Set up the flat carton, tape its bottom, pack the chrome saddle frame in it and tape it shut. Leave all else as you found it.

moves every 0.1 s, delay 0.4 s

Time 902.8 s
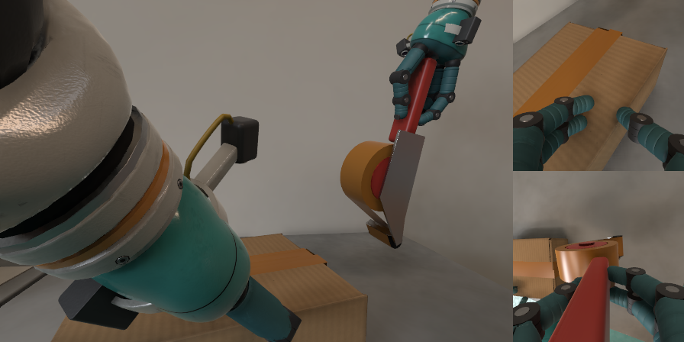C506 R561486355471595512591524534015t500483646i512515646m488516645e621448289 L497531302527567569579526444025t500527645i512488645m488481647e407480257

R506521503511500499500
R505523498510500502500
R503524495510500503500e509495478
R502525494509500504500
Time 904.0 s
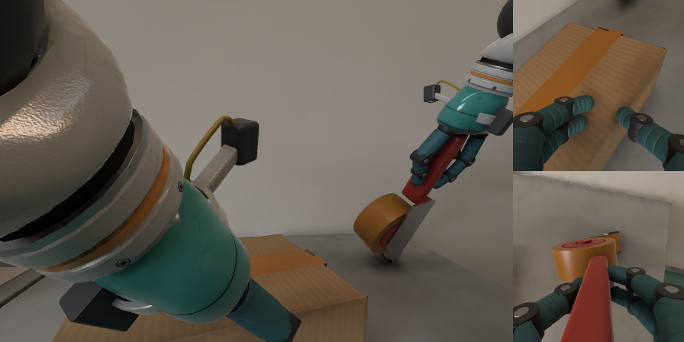C506 R571513354482586548593499537016t500483645i512515646m488517646e627443272 L497531302527567570579526444025t500527645i512488645m488481647e407480257

R508529481492501497500
R507530484492500497500
R506530485493500498500i500495499
R504530487493500498500t500511496
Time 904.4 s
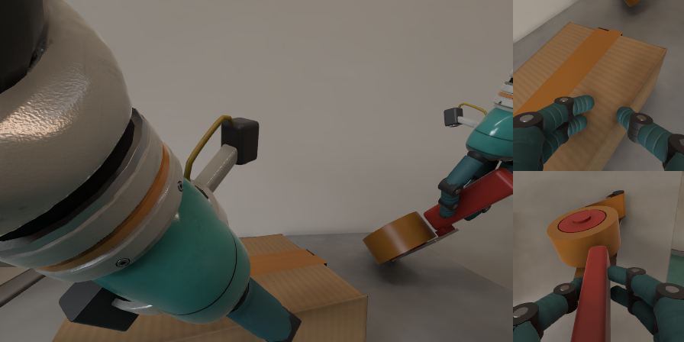C506 R575523343485590540593500537018t500482645i512516647m488518647e628440268 L497531302527567570579526444025t500526645i512488645m488481647e407480257

R504529489493501498500i500496499m500491497
R503526493494501498500t500511496
R501523496495500498500m500493498
R500522497495500498500t500510496
